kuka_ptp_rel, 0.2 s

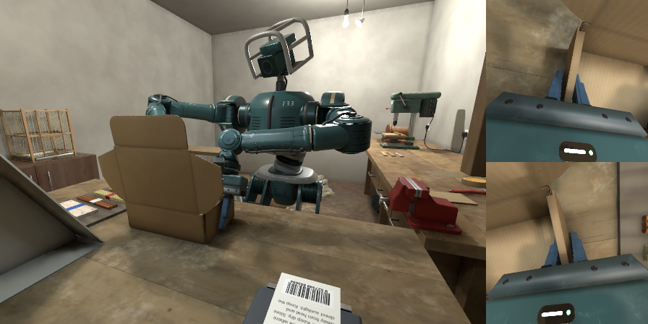R joints 102 42 -118 97 -106 53 -123, 570 -210 22, 43 4 -90, 9 -100 0, 18. L joints 84 15 -92 88 -122 81 -100, 548 14 28, 44 3 -90, 7 -100 0, 18. Torso joints 327. Base. Camera 971 302 298, -87 -44 -23, -45 89 -1

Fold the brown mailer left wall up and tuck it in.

R: PTP_REL {A1 0.03, A2 0.11, A3 -0.03, A4 0.07, A5 -0.03, A6 -0.01, A7 -0.03}
R: GRIP(20.3)
L: PTP_REL {A1 0.06, A2 -0.10, A3 0.04, A4 0.01, A5 0.03, A6 0.09, A7 0.07}
L: GRIP(28.5)
